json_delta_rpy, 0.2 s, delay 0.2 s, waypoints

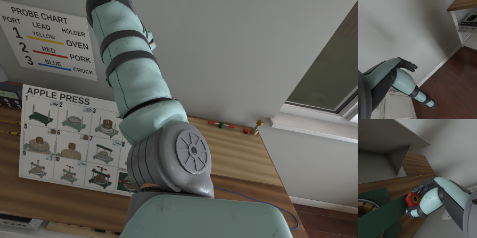R 331 -657 1008, -1 0 -100, 91 42 -1, 42, tips 12 12 104, 18 66 106, 3 67 105. L 396 396 1073, 0 0 -100, -100 0 0, 81, tips 13 10 103, 18 -89 104, 3 -89 105. Base. Head -85 38. Camera 87 -87 1343, -3 -78 -62, -98 -9 17

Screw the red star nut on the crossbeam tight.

{"right": {"position": {"x": -0.6, "y": 0.5, "z": 0.2}, "rotation": {"roll": 0.2, "pitch": -0.4, "yaw": 4.5}, "grip": 0.33, "thumb": {"thumb_x": 0.3, "thumb_y": 7.9, "thumb_z": 0.3}, "index": {"index_x": 0.0, "index_y": -7.9, "index_z": 0.0}, "middle": {"middle_x": 0.0, "middle_y": -8.5, "middle_z": 0.0}}, "left": {"position": {"x": -0.4, "y": 0.8, "z": -0.1}, "rotation": {"roll": 0.1, "pitch": -0.1, "yaw": 0.0}}, "base": {"forward": 0.3, "left": 0.0, "turn_left": 0.0}, "head": {"pan": 0.9, "tilt": -0.1}}
